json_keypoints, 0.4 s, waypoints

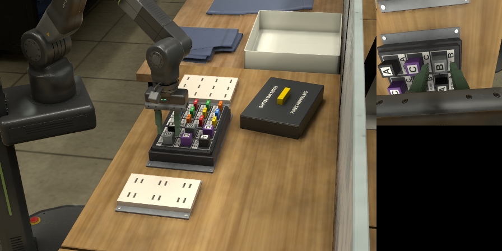R 321 -451 88, 0 0 -100, -85 52 0, 39. Base. Camera -73 -1904 963, 26 83 -50, 95 -32 -4
{"arm": {"points": [320.7, -450.8, 208.0, 345.5, -466.5, 88.0, 295.6, -435.7, 88.0]}, "base": [0.0, 0.0, 0.000]}

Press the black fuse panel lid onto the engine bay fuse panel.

{"arm": {"points": [387.3, -432.6, 241.4, 411.6, -449.0, 121.4, 362.7, -416.6, 121.4]}}
